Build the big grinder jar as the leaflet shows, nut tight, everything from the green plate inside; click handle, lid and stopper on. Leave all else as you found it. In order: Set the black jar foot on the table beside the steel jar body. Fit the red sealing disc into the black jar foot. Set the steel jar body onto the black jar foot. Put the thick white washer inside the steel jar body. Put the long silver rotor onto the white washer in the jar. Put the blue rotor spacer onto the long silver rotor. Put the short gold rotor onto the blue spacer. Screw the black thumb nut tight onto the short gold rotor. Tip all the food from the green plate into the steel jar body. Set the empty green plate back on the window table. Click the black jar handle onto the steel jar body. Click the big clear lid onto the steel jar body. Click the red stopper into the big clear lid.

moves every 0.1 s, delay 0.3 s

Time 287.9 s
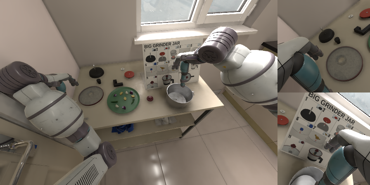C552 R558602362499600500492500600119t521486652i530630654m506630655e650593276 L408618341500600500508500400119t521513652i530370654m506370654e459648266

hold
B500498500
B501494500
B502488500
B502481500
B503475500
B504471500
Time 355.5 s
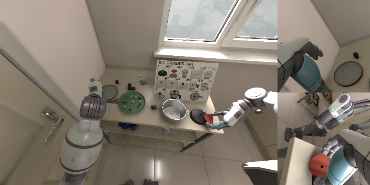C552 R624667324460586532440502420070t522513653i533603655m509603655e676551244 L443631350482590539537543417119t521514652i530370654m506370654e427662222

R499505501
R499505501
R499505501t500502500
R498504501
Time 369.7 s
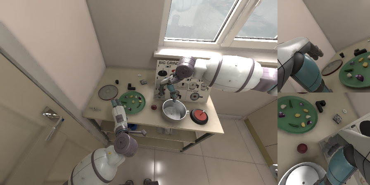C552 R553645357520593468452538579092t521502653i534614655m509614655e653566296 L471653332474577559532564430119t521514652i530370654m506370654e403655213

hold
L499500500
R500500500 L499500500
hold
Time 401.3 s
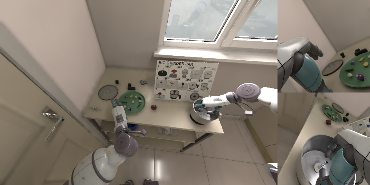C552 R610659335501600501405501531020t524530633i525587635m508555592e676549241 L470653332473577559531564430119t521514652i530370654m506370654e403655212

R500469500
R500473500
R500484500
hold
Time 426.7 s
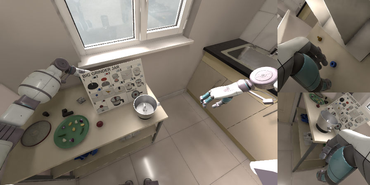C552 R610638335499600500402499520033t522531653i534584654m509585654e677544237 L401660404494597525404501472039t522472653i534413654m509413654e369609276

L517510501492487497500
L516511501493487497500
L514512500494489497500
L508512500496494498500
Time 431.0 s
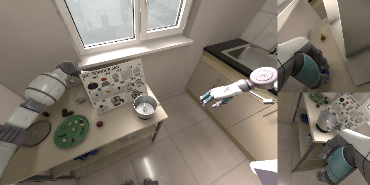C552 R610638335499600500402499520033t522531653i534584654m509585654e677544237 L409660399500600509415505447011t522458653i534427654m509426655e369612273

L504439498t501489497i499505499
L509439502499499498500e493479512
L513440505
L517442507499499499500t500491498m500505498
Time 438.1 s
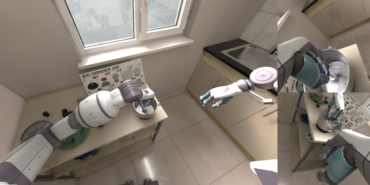C552 R610638335499600500402499520033t522531653i534584654m509585654e677544237 L513650343492599506429499430010t521457653i534427654m509427654e397630282

L500505500
L500504499
hold
hold
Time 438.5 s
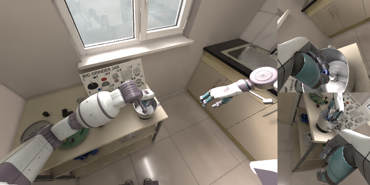C552 R610638335499600500402499520033t522531653i534584654m509585654e677544237 L513652344492599506429498430010t521457653i534427654m509427654e397631281

hold
L500507500
L500514500
L500516499
L500513500
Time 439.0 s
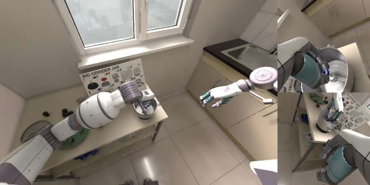C552 R610638335499600500402499520033t522531653i534584654m509585654e677544237 L513653344492599506429499430010t521457653i534427654m509427654e397631281

L500508500
hold
hold
hold
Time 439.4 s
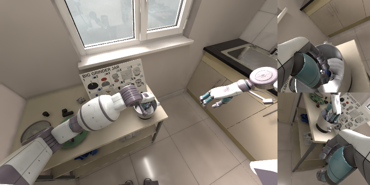C552 R610638335499600500402499520033t522531653i534584654m509585654e677544237 L513659344492599506429499430010t521457653i534427654m509427654e397633278

Lt501496499i500501500m500502500
Lt499500500i500501500m500501500
Lt500501500i500499500m500499500
hold
Lt500501500i500498500m500499500
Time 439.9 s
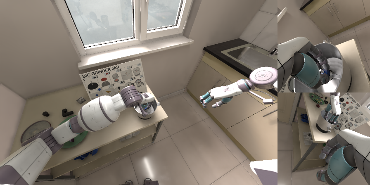C552 R610638335499600500402499520033t522531653i534584654m509585654e677544237 L513659344492599506429499430011t522458653i534427655m509426654e397633278

Lt500501500m500498500
Lt500505500i500494500m500495500
Lt500508500i500490500m500490500
Lt500510500i499487500m500488500
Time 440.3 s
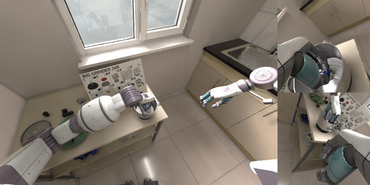C552 R610638335499600500402499520033t522531653i534584654m509585654e677544237 L513659344492599506429499430014t521459653i534425654m509425654e397633278

Li499493500m500493500
Lm500498500
Li500501500
L500493500
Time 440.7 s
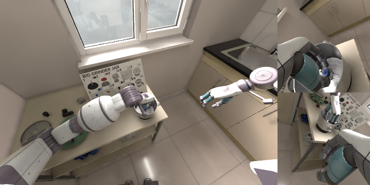C552 R610638335499600500402499520033t522531653i534584654m509585654e677544237 L513659344492599506429499430034t521468653i534414654m509414654e397633278

L500481500
L499467501
L497456502501501500500
L484455505503503500500e485479514
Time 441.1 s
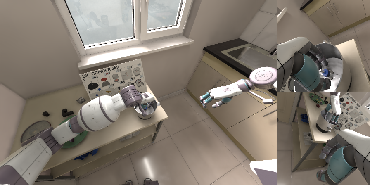C552 R610638335499600500402499520033t522531653i534584654m509585654e677544237 L513657343492599506429499430036t521470653i534414654m509414654e397632280

L464463509505507499500e462473500
L451468513506509498500e449469488
L448468514505509498500
L449465515504508498500
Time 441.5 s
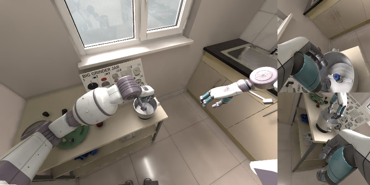C552 R610638335499600500402499520033t522531653i534584654m509585654e676544237 L508639345492599510426501433036t521470653i534414654m509414654e389624284

L452465516502507499500
L454464517501505500500
L455463518501504500500
L454464519500504500500
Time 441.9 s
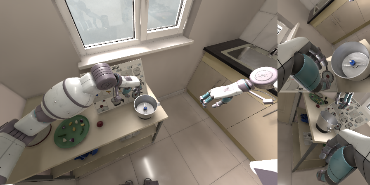C552 R610638335499600500402499520033t522531653i534584654m509585654e677544237 L487624351497598519418508443036t521470653i534414654m509414654e370609277

L453464520499504500500
L452466521499503500500
L453469523499503500500
L452472525498502501500
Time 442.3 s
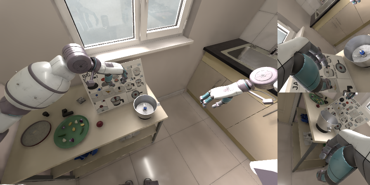C552 R610638335499600500402499520033t522531653i534584654m509585654e677544237 L466608359498598520414509449036t521470653i534414654m509414654e358595273

L450476527498502501500
L449483529498502501500
L448490531498501501500
L448499530497501501500
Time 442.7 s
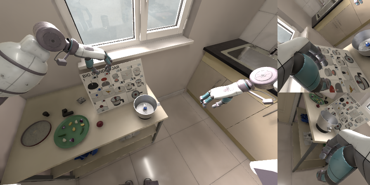C552 R610638335499600500402499520033t522531653i534584654m509585654e677544237 L445595369499598518412508453036t521470653i534414654m509414654e353586272

L448510529497501501500
L450522526497501501500
L454533522496500502500
L460543517496500502500
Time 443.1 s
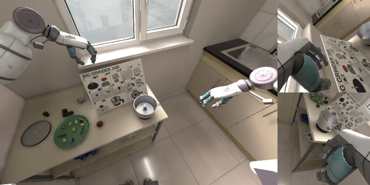C552 R610638335499600500402499520033t522531653i534584654m509585654e677544237 L423592381500599514411506455036t521470653i534414654m509414654e352583273

L466549512496500501500
L471551508497500501500
L477550505497500502500e502510497
L482543502497500502500e502508497
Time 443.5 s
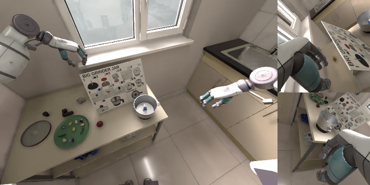C552 R610638335499600500402499520033t522531653i534584654m509585654e677544237 L403607389499600508410503456036t521470653i534414654m509414654e354587273

L488534500498500501500e502507497
L493520500
L497509500
hold
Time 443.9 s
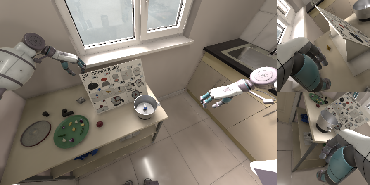C552 R610638335499600500402499520033t522531653i534584654m509585654e677544236 L393627391499600503410500456036t521470653i534414654m509414654e355590272

L501500500
hold
hold
hold
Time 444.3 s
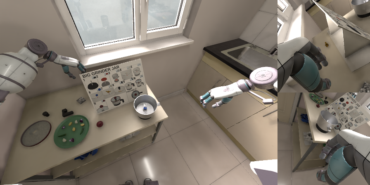C552 R610638335499600500402499520033t522531653i534584654m509585654e677544237 L392630391498600503410500456036t521470653i534414654m509414654e355591272

Le496491500
Le491482499
Le490478499
Le491479500
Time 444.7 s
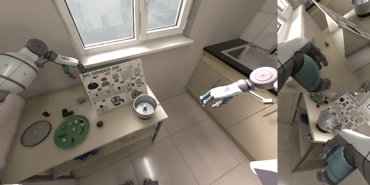C552 R610638335499600500402499520033t522531653i534584654m509585654e677544237 L392631391498600503410500456036t521470653i534414654m509414654e355590272

Le492478500
Le493479500
Le494480500
Le495481501
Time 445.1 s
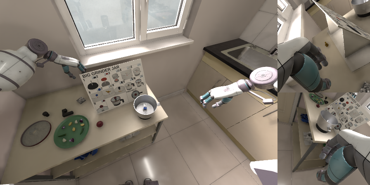C552 R610638335499600500402499520033t522531653i534584654m509585654e677544237 L392631391498600503410499456036t521470653i534414654m509414654e351580272

hold
Le498493500
hold
hold
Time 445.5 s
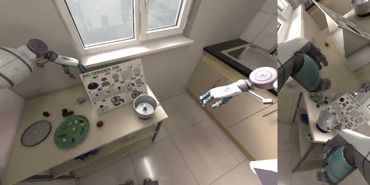C552 R610639335499600500402499520033t522531653i534584654m509585654e677544237 L392631392498600503410500456036t521470653i534414654m509414654e349573272

hold
L500501500
R500506499499500500500e500502502 L500507499499500500500e501513501
R500514498e500505504 L501517498498500500500e502531501
R500523498499500500500e499509506 L501528498498500500500e501544501
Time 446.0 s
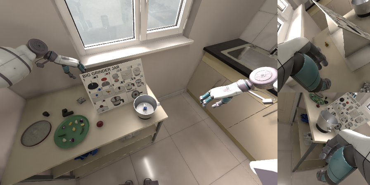C552 R610638335499600500402499520033t522531653i534584654m509585654e677544237 L392631391498600503410500456036t521470653i534414654m509414654e348572272

R500524500499500500500e499511506 L499528500e500546500
R500527500e499512507 L499528500500500500500e501546500
R500524501e499512506 L500523500e501541501
R500520500e499511504 L501519500e500536501
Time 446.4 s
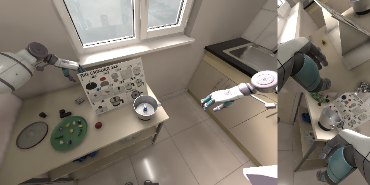C552 R611640327500600498402500520033t522531653i534584654m509585654e677540233 L393634384498600501410499456036t521470653i534414654m509414654e349581266

R501517501501500500500e499511502 L500516501e500532501
R500518500e499511502 L500516500e500531501
R500518501e499512503 L500517500e501532501
R500518501e499512503 L500517501501500500500e501531501
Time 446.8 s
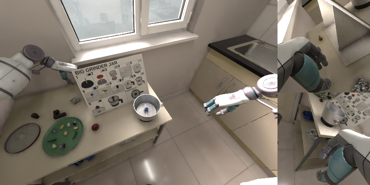C552 R611638321500600498402500520033t522531653i534584654m509585654e677534229 L393632377498600501410499456036t521470653i534414654m509414654e350586260

R500517501501500500500e499512502 L500516501e501530501
R500518500e499512502 L500516501e502531502
R500517501501500500500e498512502 L500516501e503532502
R500513501e498510501 L499511501e503531503
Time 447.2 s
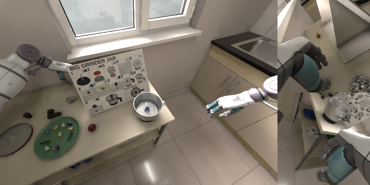C552 R612635317500600499402500520033t522531653i534584654m509585654e677528225 L394628373498600502410499456036t521470653i534414654m509414654e351589255

R500506502 L500504501501500500500e504523502
Le504511501
R500499500501500500500
hold
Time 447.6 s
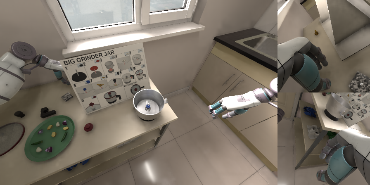C552 R612631314500600500402500520033t522531653i534584654m509585654e676523223 L394623371499600503410500456036t521470653i534414654m509414654e353592254

L500502500
hold
Le497495500
R500501500 Le492485498
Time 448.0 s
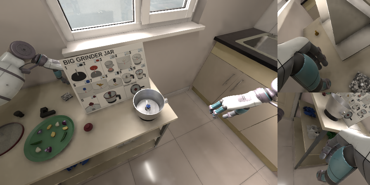C552 R612631315500600501402500520033t522531653i534584654m509585654e676523223 L394624371498600503410500456036t521470653i534414654m509414654e353593254

L500500500e489477498
Le488475497
Le489477498
Le491478499
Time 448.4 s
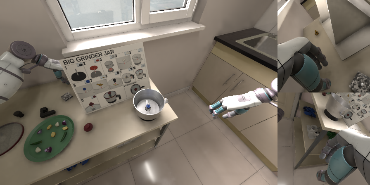C552 R612632315500600501402500520033t522531653i534584654m509585654e676523223 L394624371498600503410500456036t521470653i534414654m509414654e350587254

Le492478499
Le493479499
Le494481500
Le494481500
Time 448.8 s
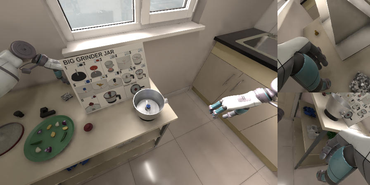C552 R612632315500600501402500520033t522531653i534584654m509585654e676523223 L394624371498600503410499456036t521470653i534414654m509414654e346577253

hold
hold
hold
hold
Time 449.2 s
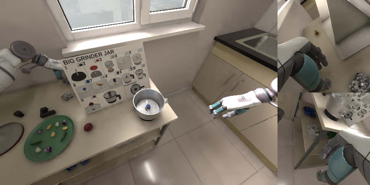C552 R612631315500600500402500520033t522531653i534584654m509585654e676523223 L394623371498600503410500455036t521470653i534414654m509414654e344570253

L506502501499497497500
L513503503499495493500
L519505504499492490500
L522506505498490488500
L524505505498489485500e502509497
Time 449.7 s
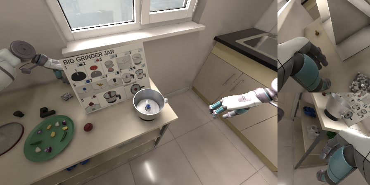C552 R612631315500600500402500520033t522531653i534584654m509585654e676523223 L396624371501600502412502453036t521470653i534414654m509414654e344571253

L524505506498488483500e501509495
L523506506498488483500
L522507505497488483500
L519504506497488482500
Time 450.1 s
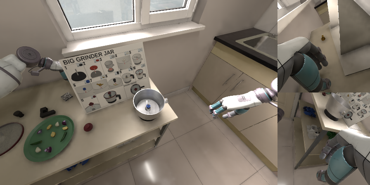C552 R612632315500600501402500520033t522531653i534584654m509585654e676523223 L406626374521598501422517440036t521470653i534414654m509414654e345575252

L517503507497488482500
L515503507497489483500
L513501508496489482500
L513501511495490482500
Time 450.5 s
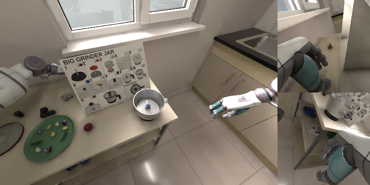C552 R612631315500600500402500520033t522531653i534584654m509585654e676523223 L416627377545589503440532426036t521470653i534414654m509414654e346582250

L515501513495491482500e510519503
L519501517495492482500e513521508
L524501521494493483500
L529502522493495487500
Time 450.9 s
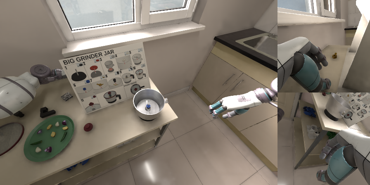C552 R612631315500600501402500520033t522531653i534584654m509585654e676523223 L423627381566575506462540416036t521470653i534414654m509414654e350589250

L532500521492497492500
L533500519491497496500
L534501516491497499500e508491524
R500500500 L531502512492498501500e506486523
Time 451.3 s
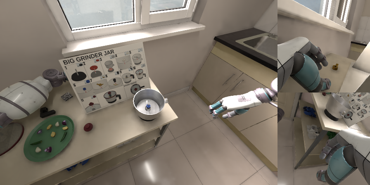C552 R612631315500600500402500520033t522531653i534584654m509585654e676523223 L435627390581558505479538410036t521470653i534414654m509414654e357597257

L526502509493499502500e504485520
L520501506494499502500
L515501503496499502500
L508500502498499502500
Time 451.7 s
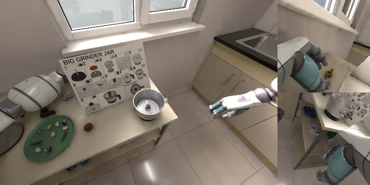C552 R612632315500600500402500520033t522531653i534584654m509585654e676523223 L448628397582557500482526405036t521470653i534414654m509414654e360593268

hold
hold
hold
hold
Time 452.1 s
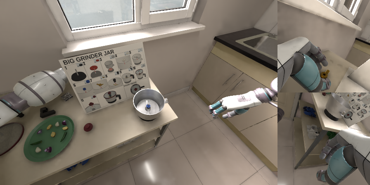C552 R612632315500600500402500520033t522531653i534584654m509585654e676523223 L454628398581559498483520404036t521470653i534414654m509414654e361590271

L502501501
L504502502500501500500
L505503502
L505503502500501500500
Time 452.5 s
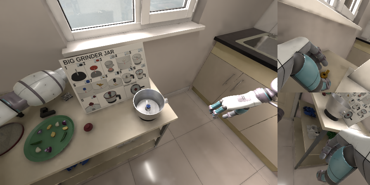C552 R612631315500600500402500520033t522531653i534584654m509585654e676523223 L454628398581559498483520404036t521470653i534414654m509414654e361590271

L504503502
L504503502
L504503502
L504503502
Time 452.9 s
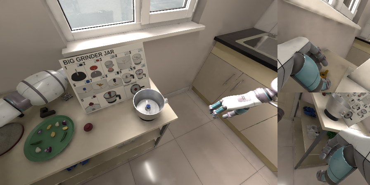C552 R612631315500600500402500520033t522531653i534584654m509585654e676523223 L456629399580559497481520404036t521470653i534414654m509414654e363591273

L503504501
L502505501
L501505501
L501505500
